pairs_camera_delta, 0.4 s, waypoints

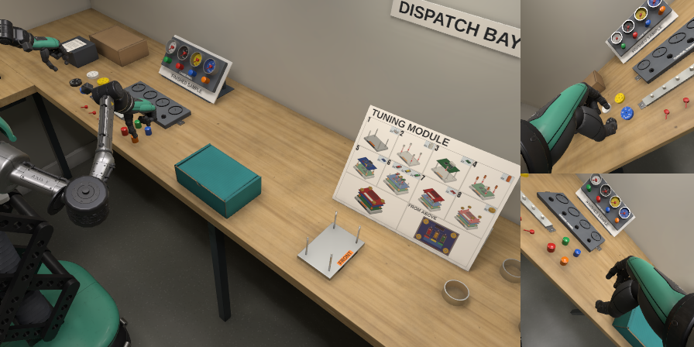R -369 -140 1423, 1 73 68, 47 -61 64, 32, tips 15 15 124, 15 79 125, 6 44 74, -10 40 66, -22 39 60. L -742 -404 1700, 11 61 78, -70 60 -38, 17, tips 15 -24 124, 15 -69 125, 6 -44 75, -10 -40 66, -21 -39 60. Base. Camera 1886, 0 -73 -68

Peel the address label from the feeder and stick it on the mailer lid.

R: position x=+0 y=+0 z=+0 grip=-1 thumb thumb_x=+0 thumb_y=+0 thumb_z=+0 index index_x=+0 index_y=-1 index_z=+0 middle middle_x=+0 middle_y=+0 middle_z=+1 ring ring_x=+0 ring_y=+0 ring_z=+0 little little_x=+0 little_y=+0 little_z=+0 | L: position x=-98 y=-99 z=+97 rotation rx=+11.3 ry=-6.7 rz=-18.1 thumb thumb_x=-1 thumb_y=+0 thumb_z=+0 index index_x=+0 index_y=+0 index_z=+0 middle middle_x=+0 middle_y=+0 middle_z=+0 ring ring_x=+0 ring_y=+0 ring_z=+0 little little_x=+0 little_y=+0 little_z=+0 | base forward=+0 left=+0 turn_left=+0.0
